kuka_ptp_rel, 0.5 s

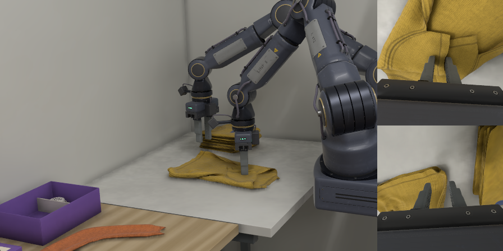R joints -10 61 -5 62 -18 62 29, 616 -134 852, 0 0 -100, -22 -97 0, 34. L joints -61 69 -47 100 43 42 21, 420 -11 801, 0 0 -100, 40 -92 0, 20. Torso joints 499. Base. Camera -308 1589 1362, 48 -85 -23, -87 -48 -5

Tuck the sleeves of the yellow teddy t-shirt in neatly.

L: PTP_REL {A1 0.28, A2 -0.35, A3 0.09, A4 0.77, A5 -0.04, A6 -0.48, A7 -0.55}
L: GRIP(12.0)
